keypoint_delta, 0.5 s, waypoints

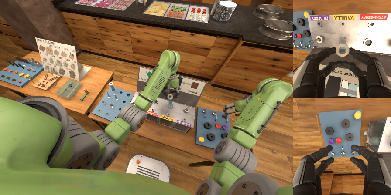R 494 600 263, 0 100 0, -95 0 32, 46, tips 18 -31 147, 18 31 146, -18 31 146, -18 -31 146. L 153 582 406, 19 98 -7, -93 20 31, 28, tips 18 22 146, 18 -21 146, -18 -6 141, -18 7 141. Base. Camera 836, 0 84 55, 100 0 0

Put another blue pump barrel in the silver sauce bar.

R500500500504499498495499500t500500500i500501500m500501500r500499500 L543505485468495510442514519t500486495i500520493m500502499r500498499 B500500500
